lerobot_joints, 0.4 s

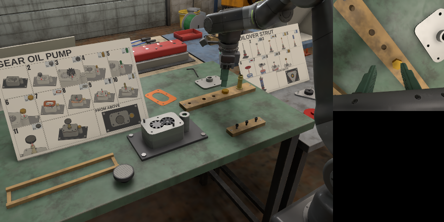R joints -1 36 72 1 70 -54, 609 -55 922, 3 2 -100, 81 -59 1, 46. Torso joints 352. Camera -122 593 1401, 74 -40 -54, -49 -87 -3
{"j1.pos": -0.6, "j2.pos": 36.3, "j3.pos": 72.0, "j4.pos": 1.1, "j5.pos": 69.8, "j6.pos": -53.7, "grip.pos": 42, "t1.pos": 351.8}

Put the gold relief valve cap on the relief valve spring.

{"j1.pos": 1.4, "j2.pos": 40.0, "j3.pos": 69.9, "j4.pos": -0.1, "j5.pos": 70.2, "j6.pos": -58.6, "grip.pos": 42, "t1.pos": 351.9}
